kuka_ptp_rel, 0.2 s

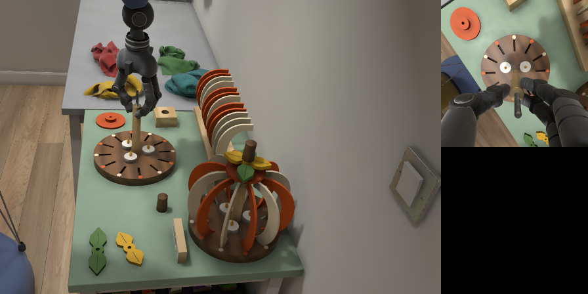R joints 120 22 -129 121 -54 11 -146, 636 -78 182, 0 0 -100, 85 -52 0, 13, tips 0 -18 176, 15 18 178, -15 17 178. Torso joints 690. Base. Camera 580 -1170 830, 23 79 -57, 97 -19 13

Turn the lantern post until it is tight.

PTP_REL {A1 -1.16, A2 0.68, A3 1.58, A4 -0.31, A5 -1.73, A6 -0.28, A7 20.65}
GRIP(0.0)
